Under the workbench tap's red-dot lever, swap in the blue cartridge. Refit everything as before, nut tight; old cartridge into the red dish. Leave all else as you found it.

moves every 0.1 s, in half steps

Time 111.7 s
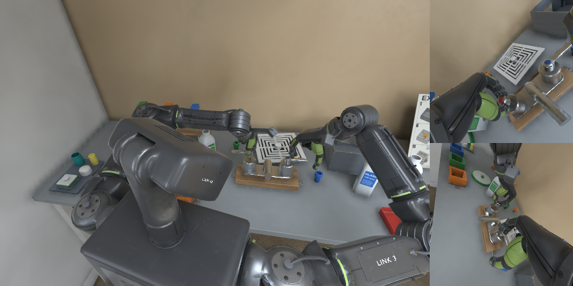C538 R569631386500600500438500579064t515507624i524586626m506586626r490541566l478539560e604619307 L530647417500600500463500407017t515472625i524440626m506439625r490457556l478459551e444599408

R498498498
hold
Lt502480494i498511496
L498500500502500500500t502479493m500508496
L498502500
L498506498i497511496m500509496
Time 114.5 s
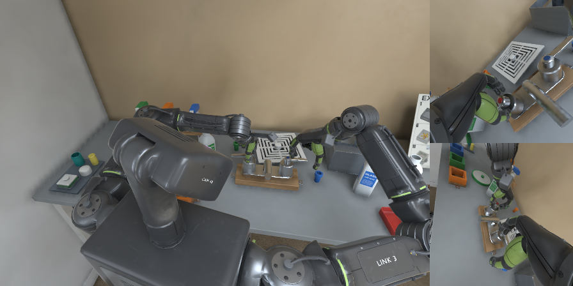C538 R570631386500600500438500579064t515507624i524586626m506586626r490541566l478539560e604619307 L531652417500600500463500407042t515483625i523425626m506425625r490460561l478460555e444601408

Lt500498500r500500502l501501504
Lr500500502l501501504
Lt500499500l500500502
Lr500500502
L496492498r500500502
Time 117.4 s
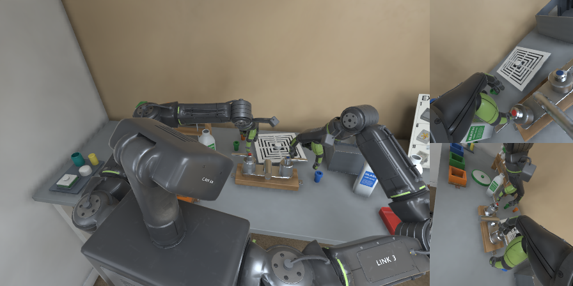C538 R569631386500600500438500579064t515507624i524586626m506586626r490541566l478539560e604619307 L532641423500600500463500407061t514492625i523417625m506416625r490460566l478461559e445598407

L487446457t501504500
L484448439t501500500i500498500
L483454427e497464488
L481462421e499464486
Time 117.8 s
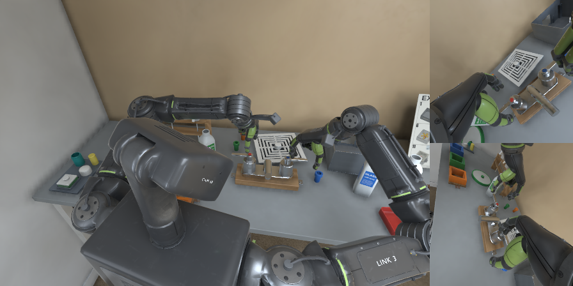C538 R570631386500600500438500579064t515507624i524586626m506586626r490541566l478539560e604619307 L529631410500600501463501407066t515494625i524413625m506413625r490460566l478461559e444591405

L482470429
L484474441
L487480457
L490488471
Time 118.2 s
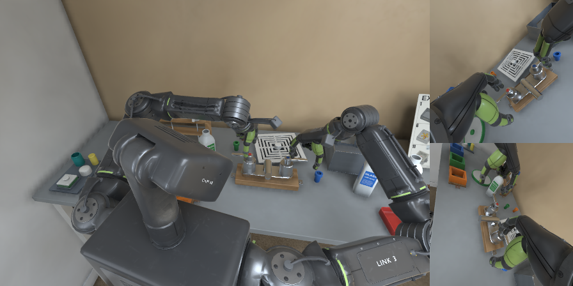C538 R570631386500600500438500579064t515507624i524586626m506586626r490541566l478539560e604619307 L526626399500600501463501407066t515494625i524413625m506413625r490460566l478461559e444586403

L495494486
hold
hold
hold
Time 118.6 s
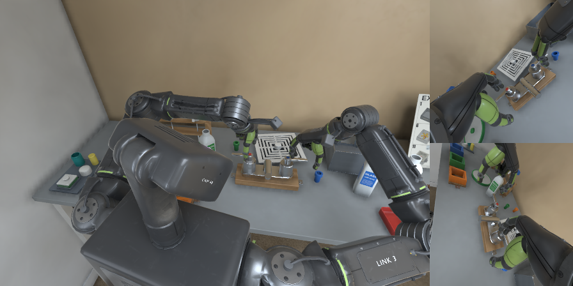C538 R570631386500600500438500579064t515507624i524586626m506586626r490541566l478539560e604619307 L526626398500600500463500407066t515494625i524413625m506413625r490460566l478461559e444586403

hold
hold
hold
hold
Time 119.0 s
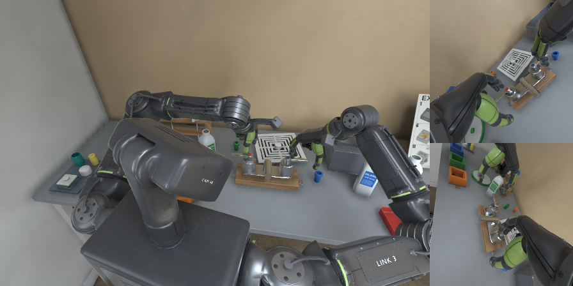C538 R569631386500600500438500579064t515507624i524586626m506586626r490541566l478539560e604619307 L526626398500600500463500407066t515494625i524413625m506413625r490460566l478461559e444586403

done
